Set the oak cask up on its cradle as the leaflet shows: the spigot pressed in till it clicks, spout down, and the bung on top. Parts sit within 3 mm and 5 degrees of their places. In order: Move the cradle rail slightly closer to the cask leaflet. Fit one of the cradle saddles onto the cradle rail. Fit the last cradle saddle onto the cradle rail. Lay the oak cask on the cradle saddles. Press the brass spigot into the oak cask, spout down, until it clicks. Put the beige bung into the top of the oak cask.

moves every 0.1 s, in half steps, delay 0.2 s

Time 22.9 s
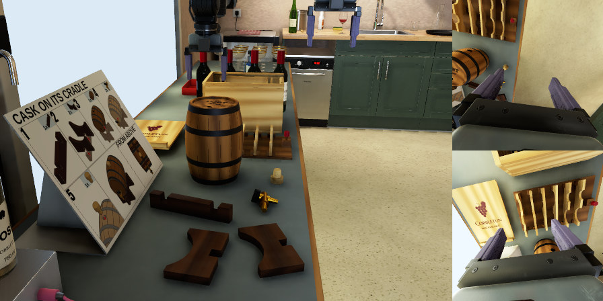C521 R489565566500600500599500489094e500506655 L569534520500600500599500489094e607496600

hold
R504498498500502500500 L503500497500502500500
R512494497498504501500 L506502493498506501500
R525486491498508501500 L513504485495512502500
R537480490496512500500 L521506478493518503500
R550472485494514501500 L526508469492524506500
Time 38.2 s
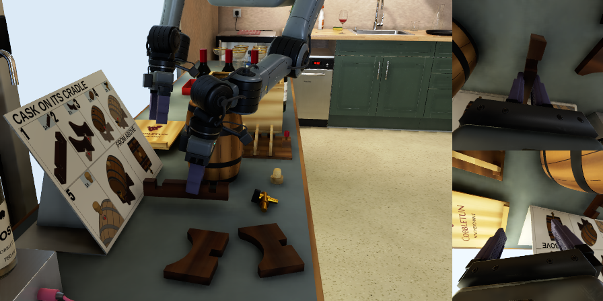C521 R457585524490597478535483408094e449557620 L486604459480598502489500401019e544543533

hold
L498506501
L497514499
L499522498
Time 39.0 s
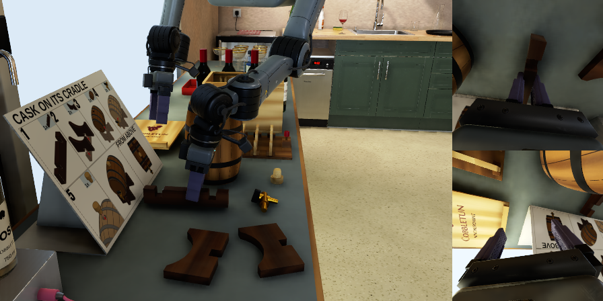C521 R457585524490597478535482408094e449557620 L486610459480598502490500401019e545543532

hold
hold
L500502500500500500521
hold
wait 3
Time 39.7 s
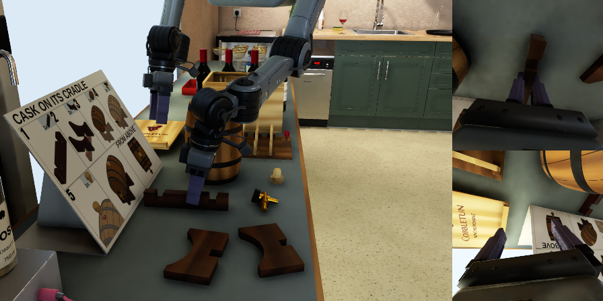C521 R457585524490597478535483408094e449557620 L486611459480598502489500401019e545542531

hold
L500496500
L502490499
L504480500
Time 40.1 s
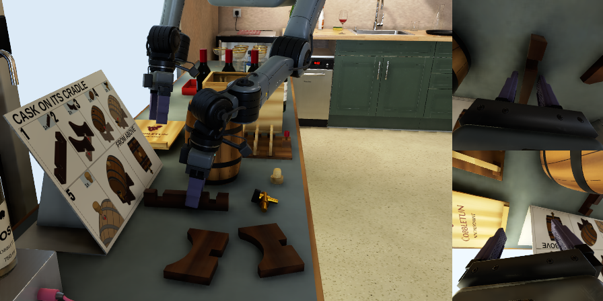C521 R457585524490597478535483408094e449557620 L486611459480598502490500401040e545542531

L506470499
R501498497 L507464497499504498500
R499496492 L508464494497508497500
R498492486499498503460 L510468489494514496540
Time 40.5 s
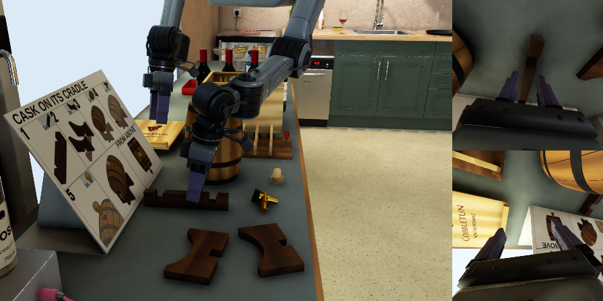C521 R457585524490597478535483408094e449557620 L487607459480598502490500401040e545543532

R500490480499498503460 L511478486491522495540
R500488476497498503460 L510486483489528494540
R499484472497498503500 L511492480486530493540
R499484472497498503460 L508494479485530491540
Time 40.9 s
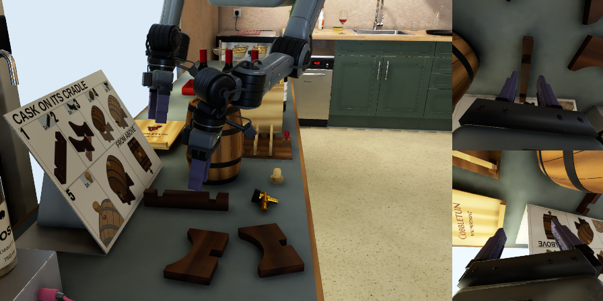C521 R457584521489597477536483408094e448556617 L489600457483598499478496402040e545543532

R498484470497498503472 L508494479485530491500
R498486470499498503500 L508494479486532493500
R499484472499496503500 L508494479486532493500
R499484472497496503500 L508494479485530491500
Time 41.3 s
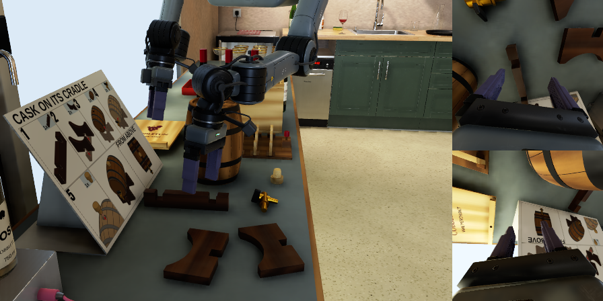C521 R457581515487596475538482409050e448554611 L491598453488599492456487411094e549541528

R499484472497498503500 L506496480485530491500
R499486472497498503500 L507498482487532490500
R499486472497498503500 L507500482487532490500
R499484472497498503500 L506500480485530491500
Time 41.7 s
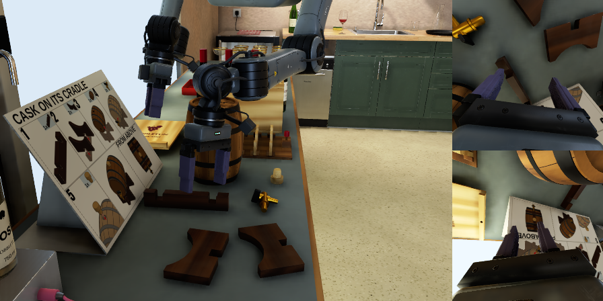C521 R456577509485595474541482410040e448553605 L493597448491598483435482426094e553540523

R499484472497498503500 L506500480485530491500
R499486472499498503500 L505498482487530490500
R499486472499498503500 L505500482487530490500
R499484472497498503500 L505500481485530491500
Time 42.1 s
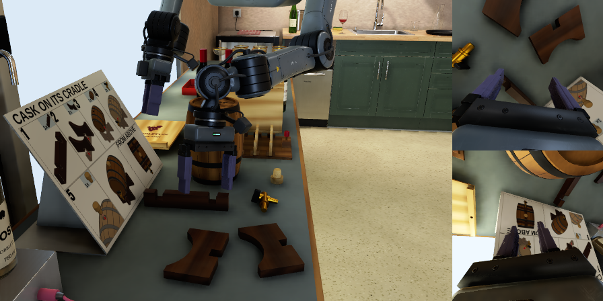C521 R456574502483594471543481412040e448551600 L494597444494596474418480447094e558538519

R499484472497498503500 L505500482485530491500
R499484472497496503500 L504502483487532490500
R499484472497496503500 L504504483487532490500
R499486472497498503500 L505506482486530489500
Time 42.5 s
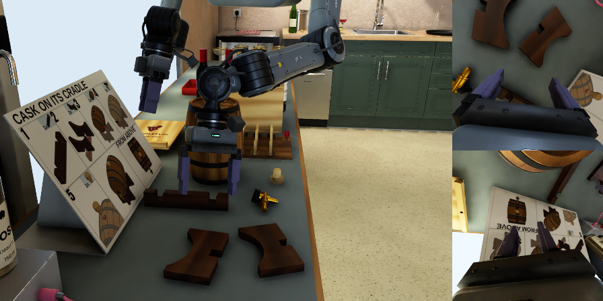C521 R456570496481593470544481412040e449548595 L495597440494594465406482469094e563536515

R499486472497498503500 L504506485486530489500
R499484472499498503500 L503504486486530489500
R500484474499498503500 L504504483484530489500
R500486474497498503500 L502504484487528490500
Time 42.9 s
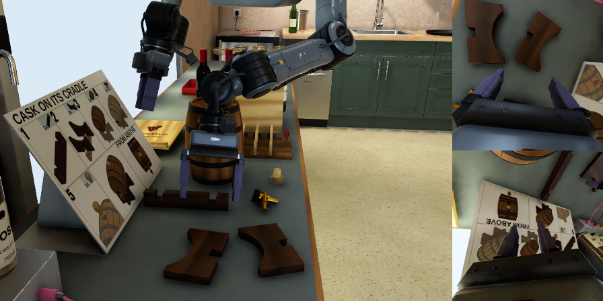C521 R455567490479592467547480414040e450545590 L496598436492590457401489495094e568533512

R499488478497498503500 L501504488490524491500
R499490483 L502504490490520493500
R499494487 L501502493494514496500
R499496494498498501500 L501500497497508499500
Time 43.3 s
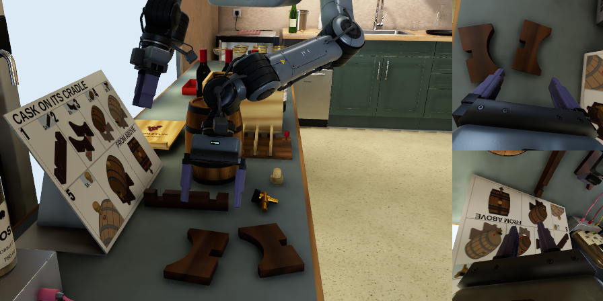C521 R455564484478591466549480415040e450543585 L497599433490586450401498516094e572530509

hold
L500502500500500500500
hold
hold
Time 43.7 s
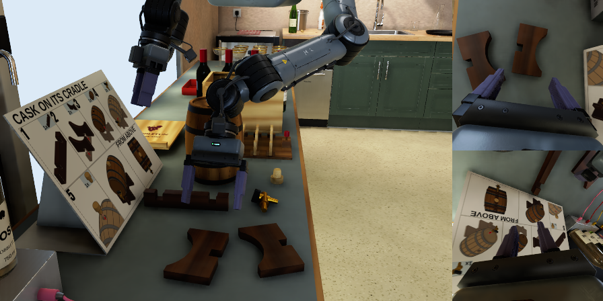C521 R455563482478591465550480416040e451542584 L497600432487585449403500524094e573529508

hold
L498508496
L497516493
L494526485
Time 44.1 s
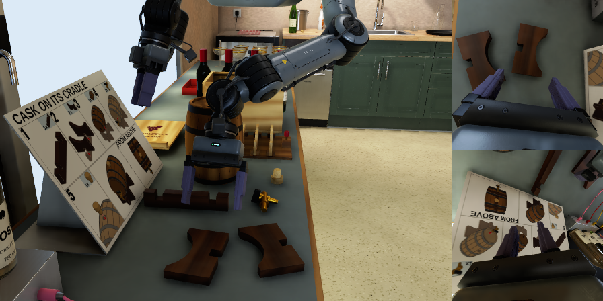C521 R455563482478591465550480416040e451542584 L497600432488585449403500523094e573529508

L494536481
L494538476
L495536478
L496528482
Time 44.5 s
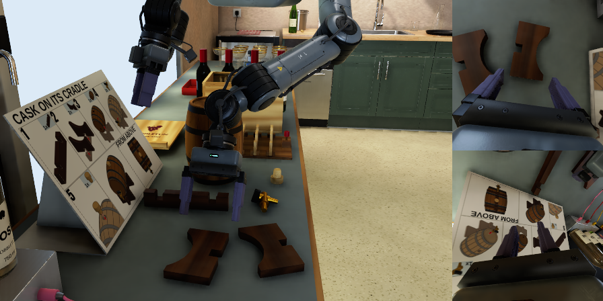C521 R455563483477591465550480416040e451542584 L496606429488585449403500523094e568528508

L499520487498500501476
L499512494
L499506498
hold
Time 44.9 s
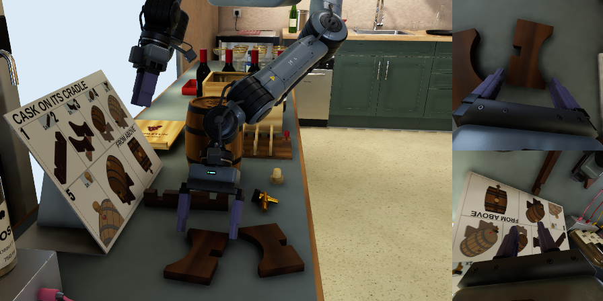C521 R455563482477591465550480416040e451542584 L495612424487585448403500523094e560527508

hold
hold
hold
L500490500
L500476500
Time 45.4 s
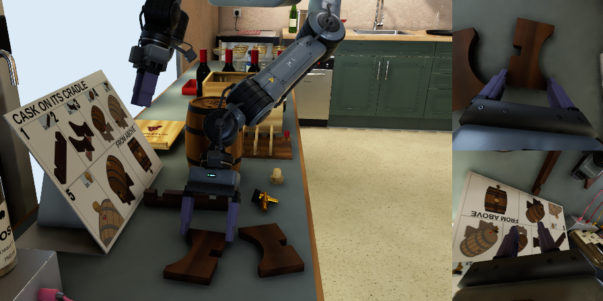C521 R455563483478591465550480416040e451542584 L495613424487585448403500523080e559527508

L496460502501500502500
L488452512502500504500e530506500
L472454530503502512500
L456464548506504519500
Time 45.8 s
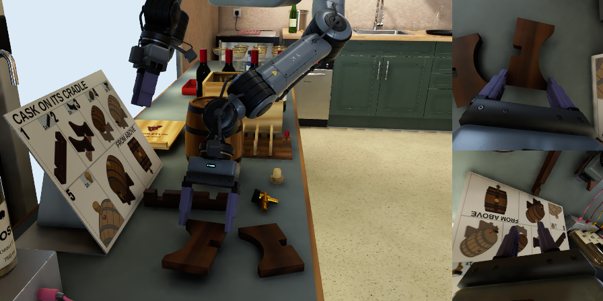C521 R455563482478591465550480416040e451542584 L494606425487585449403499523080e563527507

R500500500 L445476559507504525500
L440484563508506527500
L453490551507504521500
L470494531504502514500
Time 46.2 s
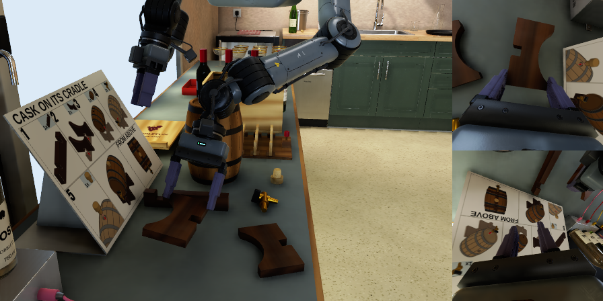C521 R455563482478591465550480416040e451542584 L484599436472584453405483526080e569531510

L484496514501502506500
hold
hold
hold
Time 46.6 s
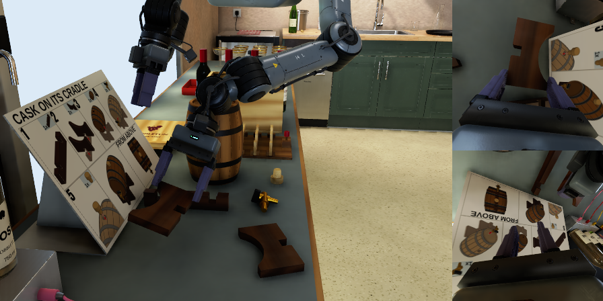C521 R455563482478591465550480416040e451542584 L478598442464582456407474527080e571533512

B499503505
B496510519
B493519537
B490527550
B489529555
